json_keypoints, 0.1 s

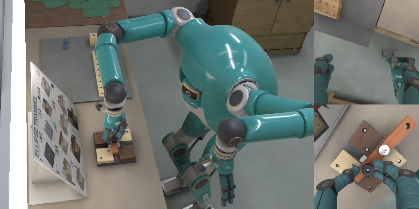R 508 76 71, 0 0 -100, -88 -47 0, 26, tips 0 -22 146, 12 21 147, -12 21 147. L 353 463 238, 0 0 -100, 0 -100 0, 126, tips 0 75 145, 12 -74 147, -12 -74 147. Base. Camera 929 986 1339, -37 -57 -73, -89 46 9
{"right": {"points": [507.6, 76.0, 191.3, 528.0, 86.3, 71.3, 487.6, 64.9, 71.3], "thumb": [0.0, -21.6, 146.0], "index": [11.5, 20.9, 146.8], "middle": [-11.5, 21.5, 147.1]}, "left": {"points": [353.0, 462.7, 357.9, 353.0, 389.7, 237.9, 353.0, 535.8, 238.0], "thumb": [0.0, 75.1, 145.5], "index": [11.5, -74.0, 146.5], "middle": [-11.5, -74.1, 146.5]}, "base": [0.0, 0.0, 0.000]}

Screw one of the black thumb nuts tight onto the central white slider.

{"right": {"points": [507.3, 76.0, 191.2, 521.0, 92.7, 71.2, 494.2, 58.5, 71.3], "thumb": [0.0, -18.7, 146.0], "index": [11.5, 18.4, 146.7], "middle": [-11.5, 18.5, 147.0]}, "left": {"points": [352.8, 462.7, 358.1, 352.9, 389.8, 238.1, 352.8, 535.9, 238.2]}, "base": [-0.1, -0.1, 0.000]}
